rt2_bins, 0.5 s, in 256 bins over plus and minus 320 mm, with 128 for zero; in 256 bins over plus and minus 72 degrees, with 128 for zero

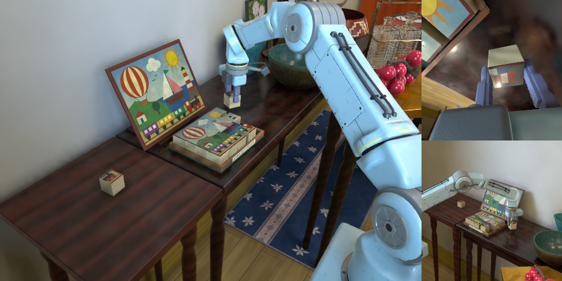R 621 -359 61, 0 1 -100, 88 -47 -1, 38. Base. Camera 104 513 595, 47 -68 -57, -82 -58 1

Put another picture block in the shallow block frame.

0 117 136 140 127 129 32 153 128 128 128
